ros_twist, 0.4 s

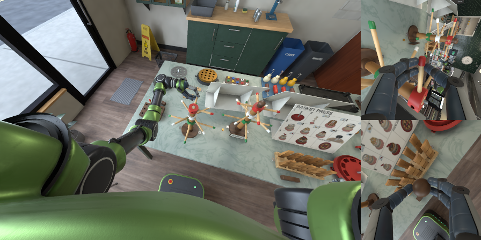R 269 -756 214, 51 -19 -84, -75 -57 -33, 28, tips 0 -23 145, 12 22 146, -12 22 146. L 628 15 304, -14 -86 -50, -4 -50 87, 9, tips 0 14 146, 12 -13 146, -12 -11 147. Base. Camera 99 11 898, 49 10 -87, 20 -98 0

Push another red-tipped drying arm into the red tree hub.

right_twist: {linear: {x: 0.000, y: 0.000, z: 0.000}, angular: {x: 0.00, y: 0.00, z: 0.00}}
right_gripper: {position: 0.013}
right_thumb: {thumb_x: 0.000, thumb_y: 0.000, thumb_z: 0.000}
right_index: {index_x: 0.000, index_y: 0.000, index_z: 0.000}
right_middle: {middle_x: 0.000, middle_y: 0.000, middle_z: 0.000}
left_twist: {linear: {x: 0.002, y: 0.028, z: 0.018}, angular: {x: 0.00, y: 0.00, z: 0.00}}
left_gripper: {position: 0.025}
left_thumb: {thumb_x: 0.000, thumb_y: 0.027, thumb_z: 0.001}
left_index: {index_x: 0.000, index_y: -0.027, index_z: 0.001}
left_middle: {middle_x: 0.000, middle_y: -0.032, middle_z: 0.001}
cmd_vel: {linear: {x: 0.000, y: 0.000}, angular: {z: 0.000}}
